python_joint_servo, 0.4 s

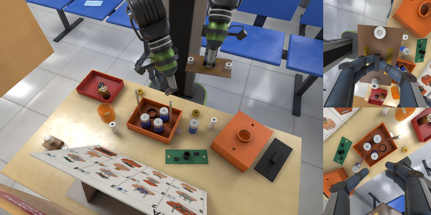R joints -33 9 93 12 -68 159, 486 60 210, -4 -5 -100, -62 -79 6, 37, tips 0 -28 146, 12 26 147, -12 26 147. L joints -10 -26 128 -8 -66 -167, 355 188 226, -4 0 -100, 100 4 -4, 5, tips 0 11 143, 12 -12 145, -12 -11 145. Torso joints 806. Base. Camera 888 181 693, -54 -17 -82, -28 96 -2
right.servo_j([-0.569, 0.156, 1.625, 0.211, -1.181, 2.782])
right.gripper.move(0.037)
right.move_thumb(0.000, -0.028, 0.146)
right.move_index(0.012, 0.026, 0.147)
right.move_middle(-0.012, 0.026, 0.147)
left.servo_j([-0.169, -0.448, 2.241, -0.141, -1.146, -2.921])
left.gripper.move(0.005)
left.move_thumb(0.000, 0.011, 0.143)
left.move_index(0.012, -0.012, 0.145)
left.move_middle(-0.012, -0.011, 0.145)
torso.move(0.806)
base.move(0.000, 0.000, 0.000)

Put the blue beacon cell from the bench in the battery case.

right.servo_j([-0.724, 0.373, 1.162, 0.147, -0.907, 2.886])
right.move_middle(-0.012, 0.027, 0.147)
left.servo_j([-0.168, -0.449, 2.243, -0.140, -1.146, -2.921])
left.gripper.move(0.000)
left.move_thumb(0.000, -0.012, 0.131)
left.move_index(0.012, 0.013, 0.131)
left.move_middle(-0.012, 0.013, 0.131)
